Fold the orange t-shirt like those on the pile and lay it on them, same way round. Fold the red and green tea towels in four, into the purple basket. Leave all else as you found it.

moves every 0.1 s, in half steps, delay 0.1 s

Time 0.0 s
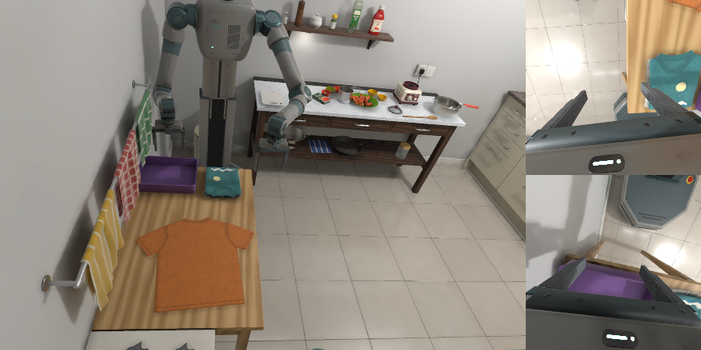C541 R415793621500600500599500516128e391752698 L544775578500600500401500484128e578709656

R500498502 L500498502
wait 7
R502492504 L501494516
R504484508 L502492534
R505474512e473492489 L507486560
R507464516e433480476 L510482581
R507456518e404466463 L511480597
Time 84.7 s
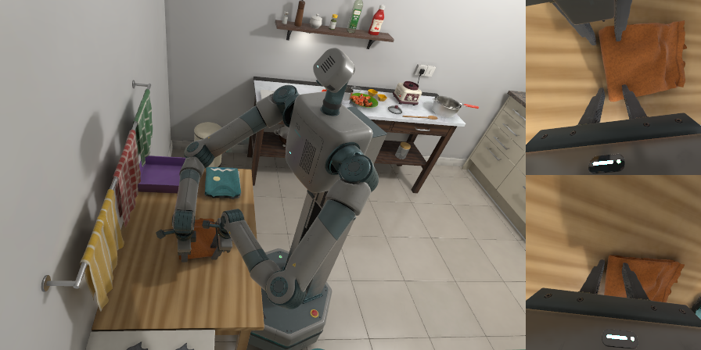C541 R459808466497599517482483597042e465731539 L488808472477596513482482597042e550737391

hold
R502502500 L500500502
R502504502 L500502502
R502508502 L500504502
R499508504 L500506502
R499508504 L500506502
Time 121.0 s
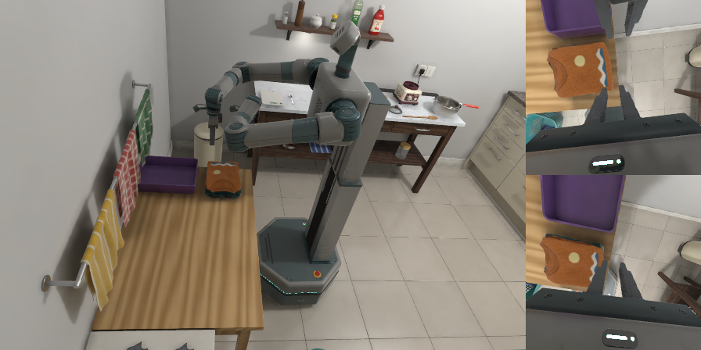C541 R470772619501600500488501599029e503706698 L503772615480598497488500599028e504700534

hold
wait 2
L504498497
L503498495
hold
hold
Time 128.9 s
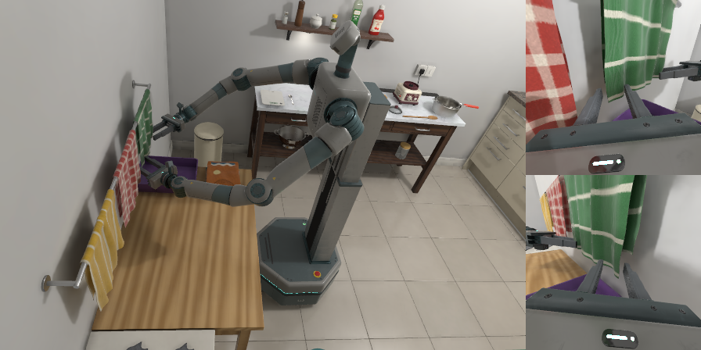C541 R394764607439510421422509562044e502712690 L396762554422510562561490579044e530735495

R504498499500500500492 L504496499500500500492
R504498499500500500492
R502496500500500500492 L502498500500500500492
R502496500500500500492
R502496500500500500492 L502498500500500500492
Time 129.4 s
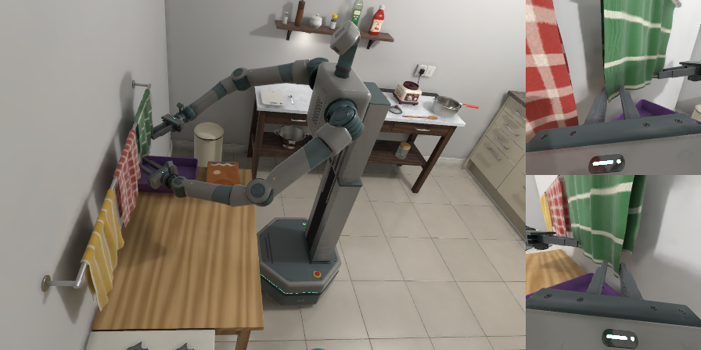C541 R394764607439510421422510562024e502712690 L396762554422510562561490579028e530735495

R504498499500500500492
R504498499500500500492 L504496499500500500492
R504496499500500500493
R504496501500500500495 L504496499500500500495
R504496501500500502497
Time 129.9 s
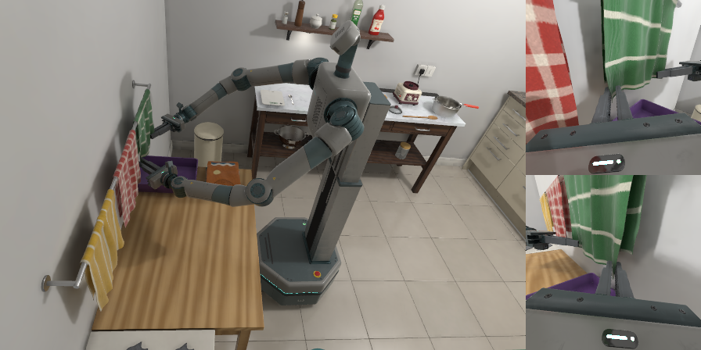C541 R394764607439510421422510562005e502712690 L396762554422510562561490579004e530735495

R504498501500500502497 L502496502500500500497
R504498499
hold
L504498499
hold
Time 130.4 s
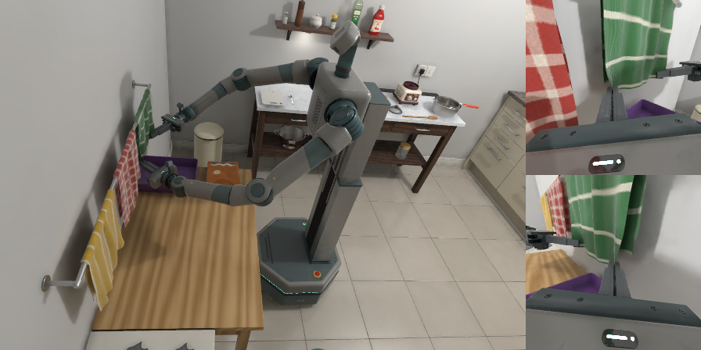C541 R394764607439510421422509562002e502712690 L396762554422510562561490579002e530735495

hold
hold
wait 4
R510496500 L512494500
R519492503500502498500 L521492503500502500500
R531488505 L535492502
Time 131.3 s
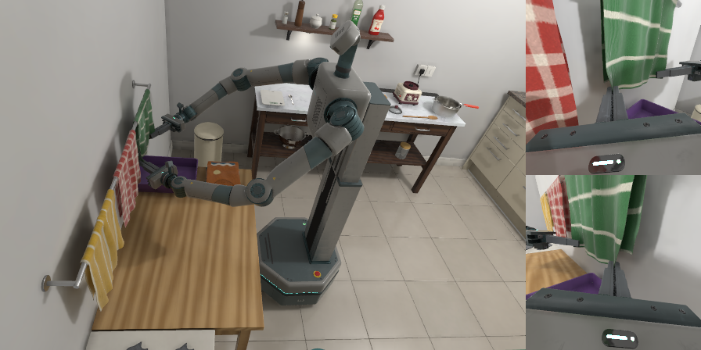C541 R394764607439510421422509562002e502712690 L396762554422510562561490579002e531735494

R542484507500504498500 L543488503500504498500
R552480507500502498500 L553484503
R558474508498504498500 L562480504500504498500
R564468509497504496500 L570476506502504498500
R571464510499504496500 L576470507502506498500
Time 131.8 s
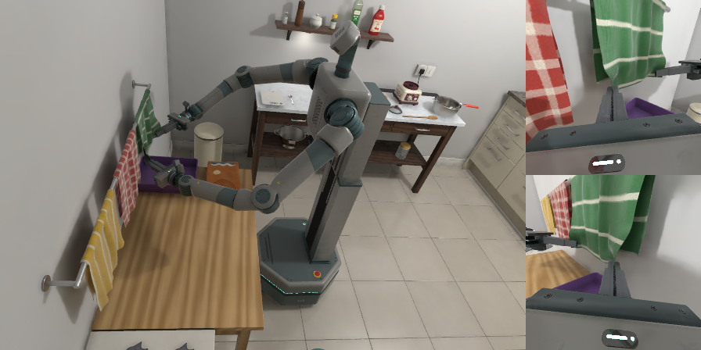C541 R402761608437511423424511564002e508713702 L405759554423511563562489578002e536735484

R573456510499502496500e562532564 L579464509502506498500
R575450509499502496500 L578458507499506496500
R573444510499502496500 L574450508501504496500
R569438511499502496500 L572444506501504494500
R567434511499500496500 L570438508501502494500
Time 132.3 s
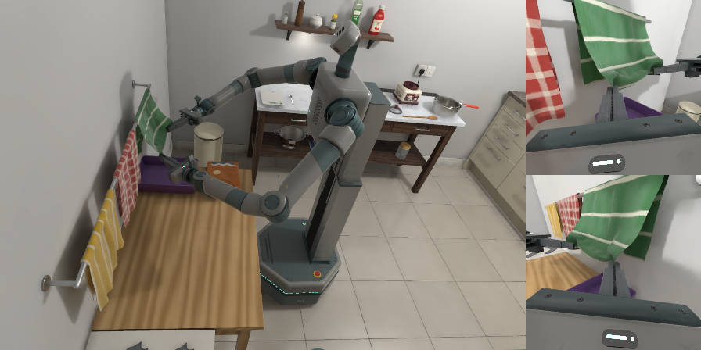C541 R417752610436513425426513566002e522720716 L421752556425513565564488576002e544728469

R566430509499498496500 L568432507
R564424507499498496500e529484540 L564426507501500494500
R562422506499498494500 L562422506
R558420506499500494500 L558418506501502494500e495396458
R552418507501500494500 L554418505499502494500e494396465
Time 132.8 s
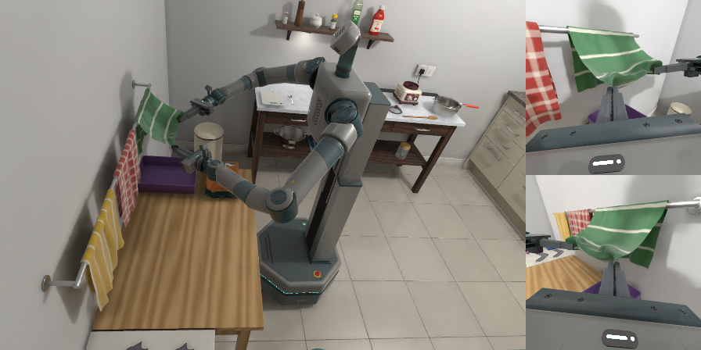C541 R430737612436516425426516566002e531721726 L434738557426515565563484576002e546711456

R548418506501500494500 L547418504499502494500e493396471
R543416505 L543418505501500494500
R539416503499498494500 L539418503501500492500
R535416502499498494500 L535416504501500492500
R531412503501500492500 L531412503501502492500
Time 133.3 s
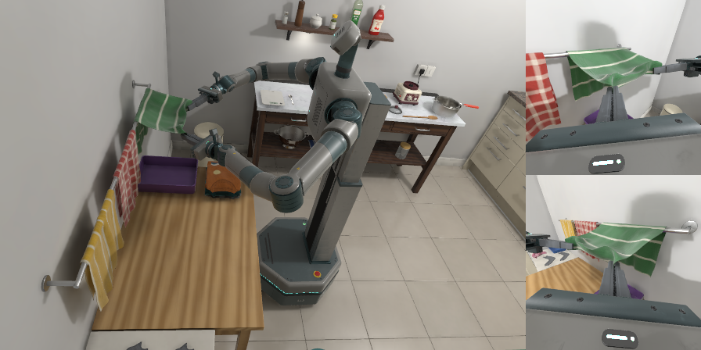C541 R441718614437519425427520566002e534712733 L445719558427519565562481576002e546685448

R529412503501500492500 L529412503501502494500
R527410503501500494500 L525408502501500494500
R525408502501498494500e485448509 L525408504501500494500e504392499
R525408502501498494500e485450505 L525406504501500492500e507388503
R525406504501500492500e485450505 L525408504499500492500
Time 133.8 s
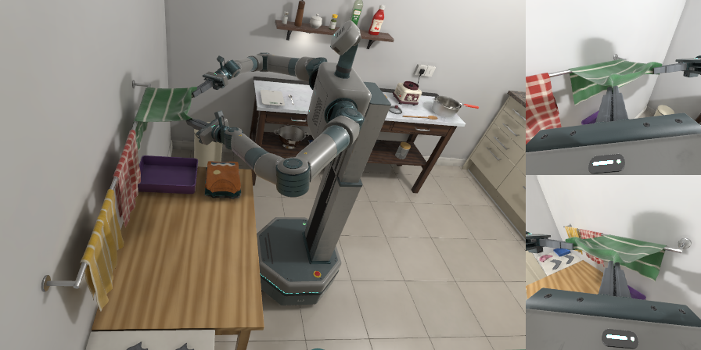C541 R446700614439523424428523566002e531700736 L450700559428522566562477575002e547664447

R527408503e487450504 L527408503499500492500
R529410503499500492500 L529408503501500492500
R531410503501500492500 L531410503501500492500
R533410502501500492500 L533410504501500492500
R537408504501500492500e485458496 L537410504501500492500
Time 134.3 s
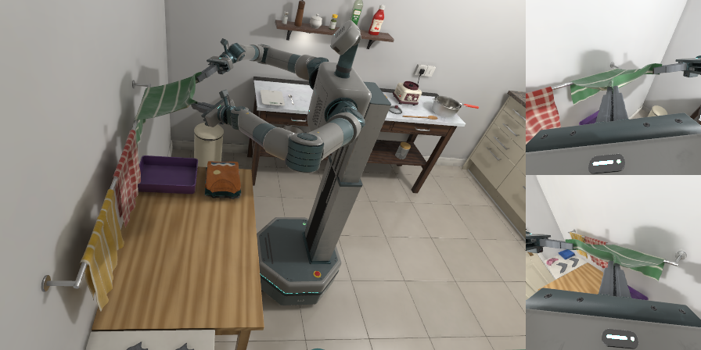C541 R451683615440526425429527566002e530691737 L455683560429526565560474576002e551646448

R539408503501500492500e485460496 L539408503501500492500
R541408505501500492500e485458494 L541408505501500492500
R543410505501500492500 L544408507501500492500
R548416506501500492500 L548416506501500492500
R552426505501500492500 L552424505501500492500
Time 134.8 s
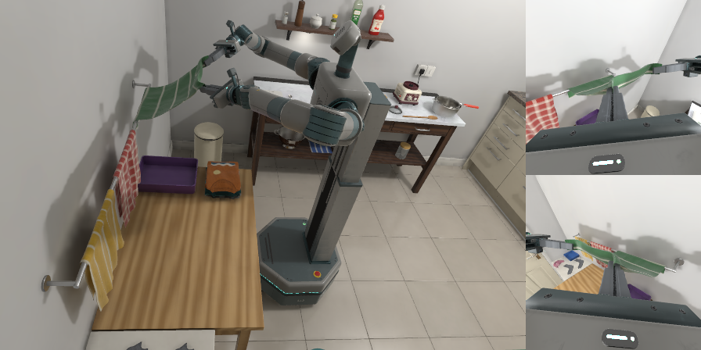C541 R458663616441530425431531566002e527681737 L463664561431530566559470575002e562623452

R558438504501498492500 L558438504501500492500
R560450506501498494500 L560450506501500492500
R562462506501500494500 L562462508
R562472508 L562472508499500494500
R560478506499500496500 L558480506
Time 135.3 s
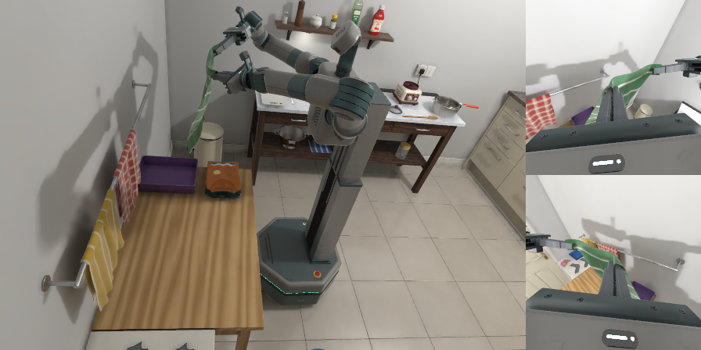C541 R470651618443534425433534566002e527673738 L474651562432533566557466575002e576606457

R554484505499500496500 L554484505499502496500
R543488505 L543488505
R533492502 L535492504502500498500
R520496501
hold
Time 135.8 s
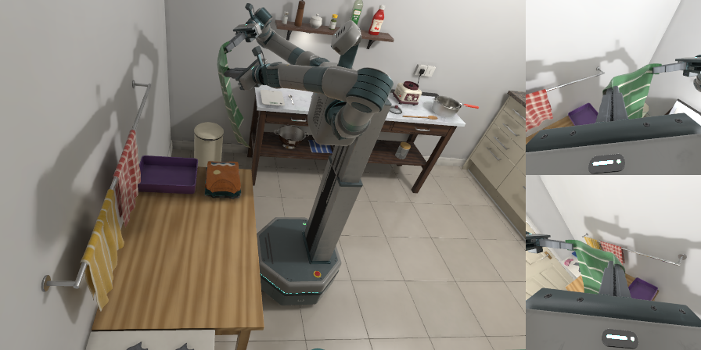C541 R480648619444535425434536566002e530669740 L485648563434535566556465575002e586600459

L506498499
R504498499 L504498499
hold
hold
hold
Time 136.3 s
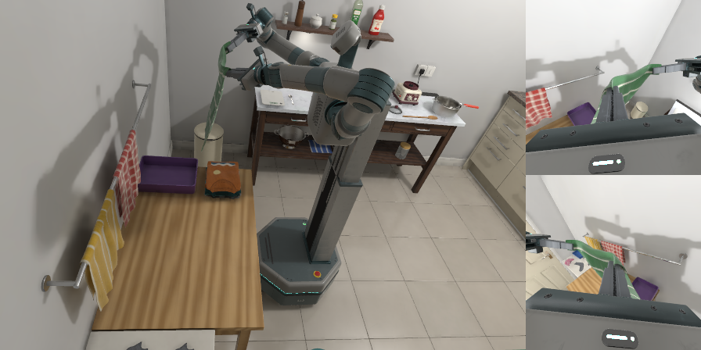C541 R481648619444535425434536566002e531669740 L486648563434535566556465575002e587600459

hold
hold
hold
hold
hold
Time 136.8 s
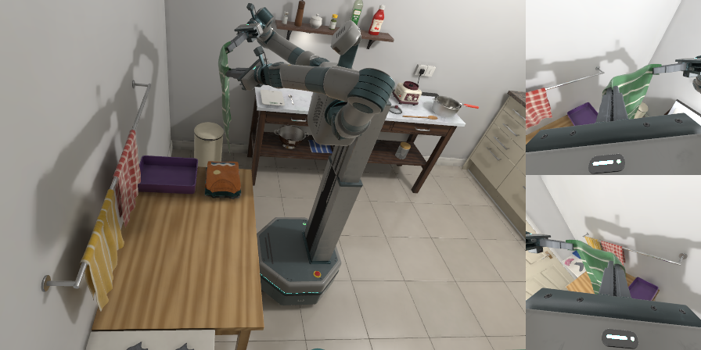C541 R481647619444535425434536566002e531669740 L486648563434535566556465575002e587600459

hold
hold
hold
hold
hold
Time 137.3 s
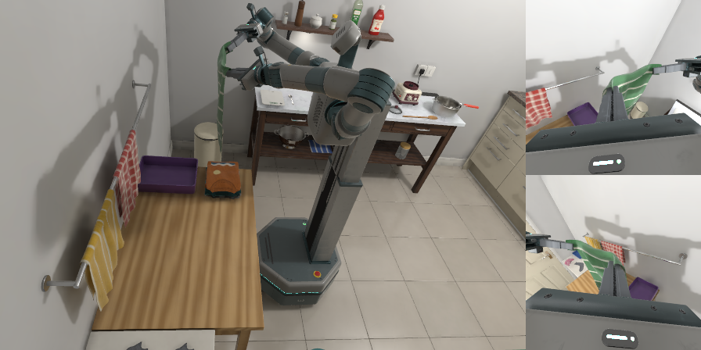C541 R481647619444535425434536566002e531669740 L486648563434535566556465575002e587600459

hold
hold
hold
hold
hold
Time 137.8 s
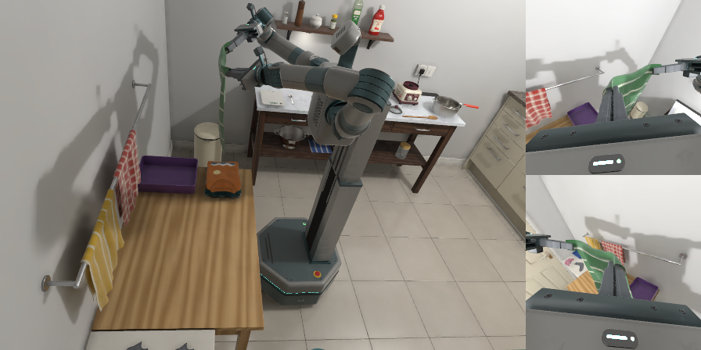C541 R481647619444535425434536566002e531669740 L486648563434535566556465575002e587600459

hold
hold
hold
hold
hold
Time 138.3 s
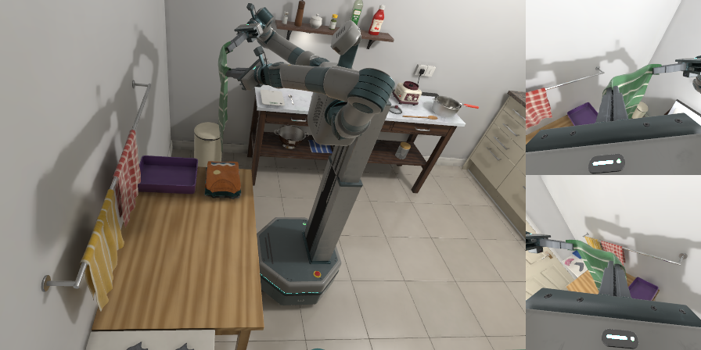C541 R481647619444535425434536566002e531669740 L486648563434535566556465575002e587600459

hold
hold
hold
hold
hold
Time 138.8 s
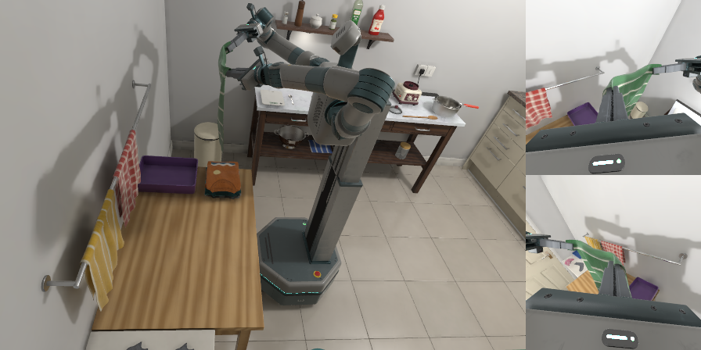C541 R481647619444535425434536566002e531669740 L486648563434535566556465575002e587600459

hold
hold
hold
hold
hold
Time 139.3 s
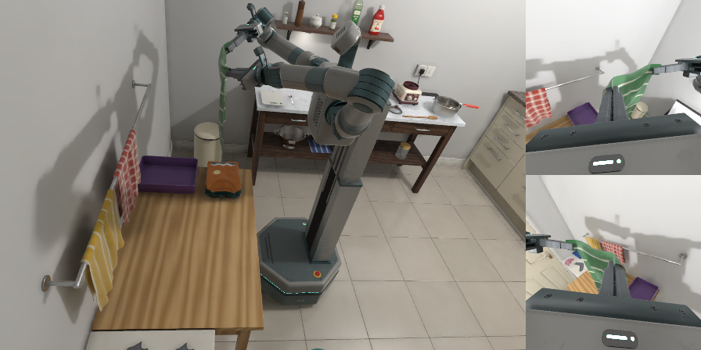C541 R481647619444535425434536566002e531669740 L486648563434535566556465575002e587600459

hold
hold
hold
hold
hold
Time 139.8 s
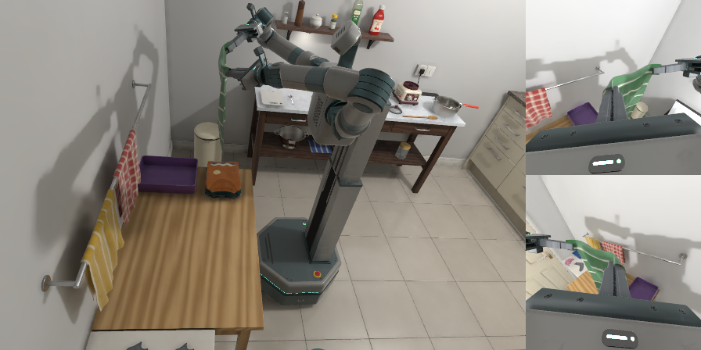C541 R481647619444535425434536566002e531669740 L486648563434535566556465575002e587600459

hold
hold
hold
B501502501
B504510503
B509521505
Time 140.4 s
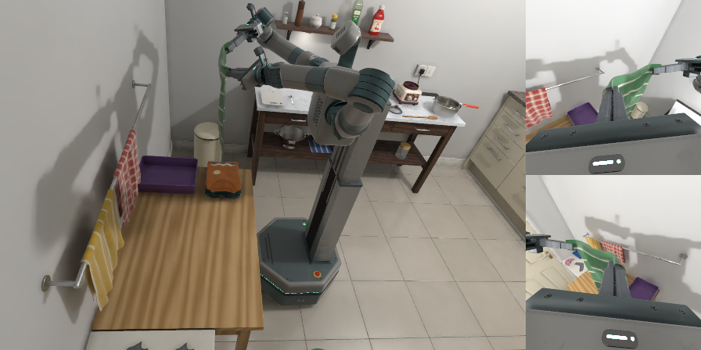C541 R481647619444535425434536566002e530669740 L486647563433535566556465575002e587600459

B515531507
B519540510
B522549513
B524555514
B526558515
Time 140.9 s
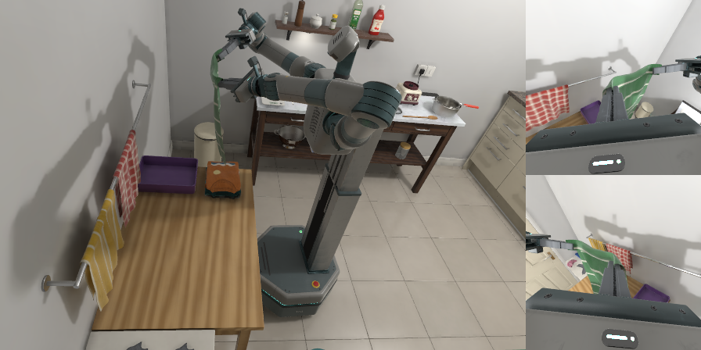C541 R473648591447535423431536563002e519669718 L479648536431535563553465577002e585600439

R506496503500500500500 B526559516
B526559516
B525557515
B524553514
B521547512
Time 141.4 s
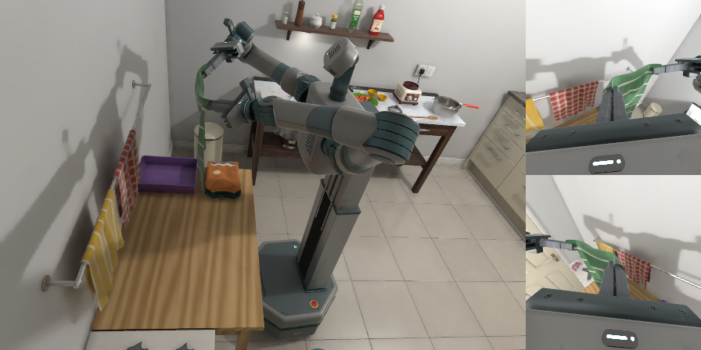C541 R463647550452535420428536559002e503669679 L473648495428535559548465580002e584600404

B518539510
B514530508
L505496512498500500500 B509520505
B504509502
hold
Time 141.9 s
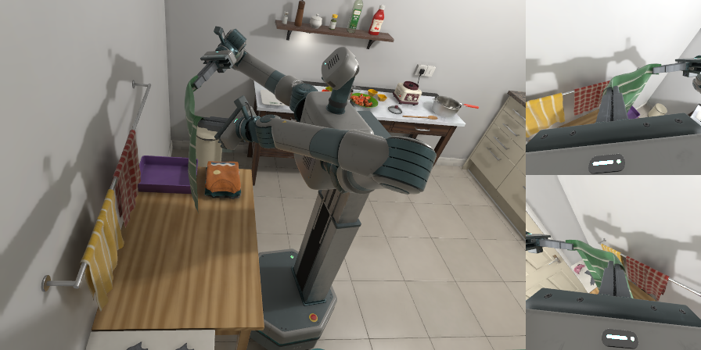C541 R459647527454535419426535557002e494669655 L471648472426535557546464581002e584600383

hold
hold
hold
hold
hold
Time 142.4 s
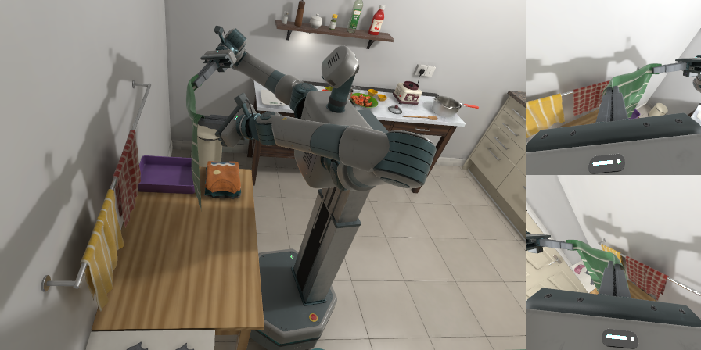C541 R459647529454535418426536557002e493669655 L471647474426536557546465582002e584600383

hold
hold
hold
hold
hold
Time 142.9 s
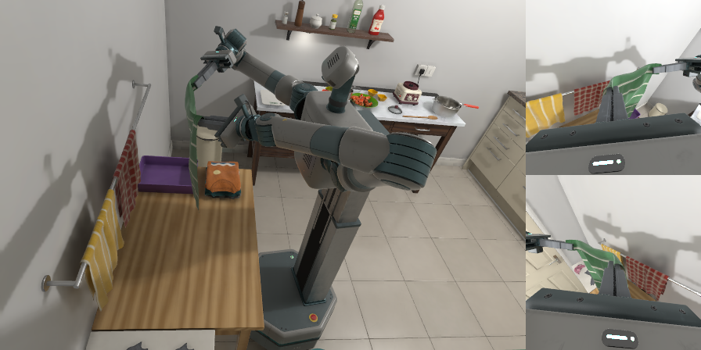C541 R459647528454535418426536557002e493669654 L471648474426535557546465581002e584600383

hold
hold
R504504500e498508498 L504504500e496506500
R504518500e498522498 L504518500e496522500
R504538500e500540500 L504538500e494540498
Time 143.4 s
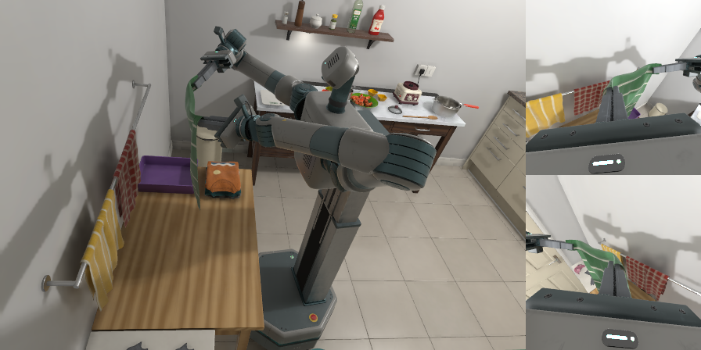C541 R459648528454535418426536557002e493669654 L471648473426535557546465581002e584600383

R502554500e500554502 L502554500e490558492
R502560500e502560502 L502560500e488564491
R502556500e500558500 L502558500e492560494
R504546500e498552498 L504546500e500548504
R504530500e496538494 L504530500e507530512
